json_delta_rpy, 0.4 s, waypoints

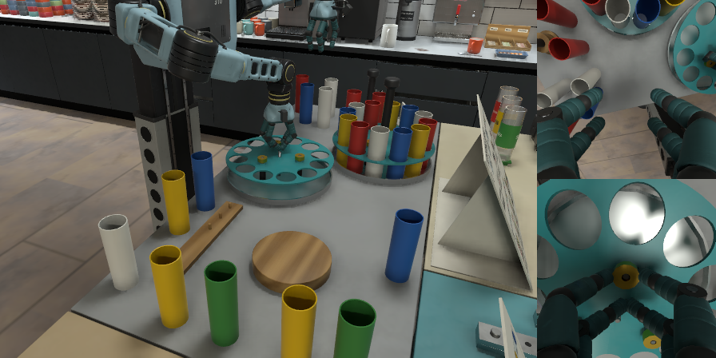R 368 4 87, 0 1 -100, 61 79 1, 19, tips 18 -18 130, 19 17 130, -19 5 126, -19 -5 126. L 348 272 330, 0 0 -100, -5 -100 0, 50, tips 19 33 131, 19 -33 131, -19 -33 131, -19 33 131. Base. Camera 969 -907 593, -50 71 -50, 82 58 0

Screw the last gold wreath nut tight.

{"right": {"position": {"x": -14.1, "y": -7.4, "z": 0.6}, "rotation": {"roll": -0.5, "pitch": 0.4, "yaw": -50.5}, "grip": 0.04, "thumb": {"thumb_x": 1.1, "thumb_y": 22.4, "thumb_z": -9.5}, "index": {"index_x": 0.0, "index_y": -32.5, "index_z": -17.5}, "middle": {"middle_x": 0.0, "middle_y": -19.5, "middle_z": -11.6}, "ring": {"ring_x": 0.0, "ring_y": 19.5, "ring_z": -11.5}}, "left": {"position": {"x": -0.1, "y": -0.1, "z": 0.1}, "rotation": {"roll": 0.1, "pitch": 0.0, "yaw": 0.0}, "thumb": {"thumb_x": 0.0, "thumb_y": -0.5, "thumb_z": 0.3}, "index": {"index_x": 0.0, "index_y": 0.0, "index_z": -0.1}, "middle": {"middle_x": 0.0, "middle_y": 0.0, "middle_z": -0.6}, "ring": {"ring_x": 0.0, "ring_y": 0.3, "ring_z": 0.0}}, "base": {"forward": -0.1, "left": 0.1, "turn_left": 0.0}}
